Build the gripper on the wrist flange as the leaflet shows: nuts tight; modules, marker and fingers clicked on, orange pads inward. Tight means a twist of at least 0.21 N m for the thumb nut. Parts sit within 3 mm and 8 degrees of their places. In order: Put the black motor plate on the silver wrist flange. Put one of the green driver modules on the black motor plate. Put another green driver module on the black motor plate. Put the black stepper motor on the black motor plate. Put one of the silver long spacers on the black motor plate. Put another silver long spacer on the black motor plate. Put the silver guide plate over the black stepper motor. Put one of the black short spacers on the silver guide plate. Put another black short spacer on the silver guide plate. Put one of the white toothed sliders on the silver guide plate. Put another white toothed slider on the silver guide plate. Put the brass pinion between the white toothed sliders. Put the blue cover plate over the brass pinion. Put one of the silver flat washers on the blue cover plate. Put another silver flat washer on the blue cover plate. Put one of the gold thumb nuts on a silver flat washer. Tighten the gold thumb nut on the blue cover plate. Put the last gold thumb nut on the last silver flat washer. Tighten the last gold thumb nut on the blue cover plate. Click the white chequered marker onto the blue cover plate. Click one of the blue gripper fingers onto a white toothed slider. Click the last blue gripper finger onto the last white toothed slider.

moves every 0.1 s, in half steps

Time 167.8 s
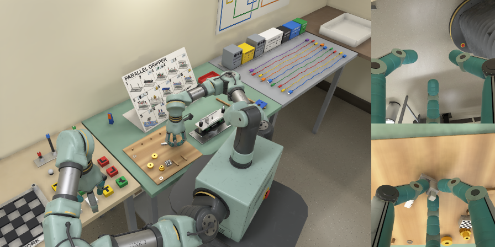C543 R494773517500600500514500401015t500485647i513508647m487508647e557710550 L432707392500600500556500583050t500533647i529484647m471483646e440668325

Rt500505497i492495495m508495495
Rt500509495i487493492m513493492
Rt500510495i487493492
hold
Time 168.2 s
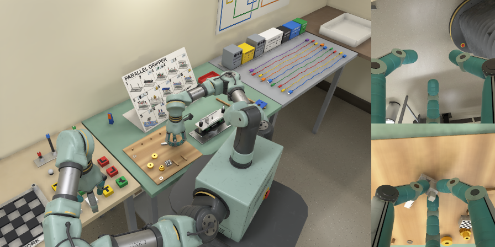C543 R494773517500600500514500401012t500486646i512507646m488507646e557710550 L432707392500600500556500583050t500533647i529484647m471483646e440668325

R502498499
Ri488494493
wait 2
R502476499500498500500
R503450501500496500500
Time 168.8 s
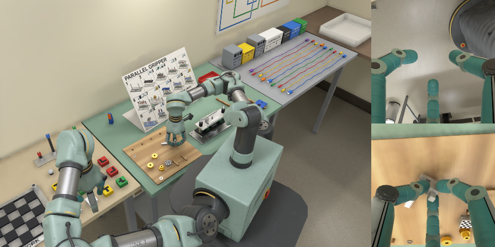C543 R494772517500600500514500401012t500486646i512507646m488507646e557710550 L432707392500600500556500583050t500533647i529484647m471483646e440668325

R510412511500490500500
R521388524500482500500
R545380556500472500500
R571388590500466500500
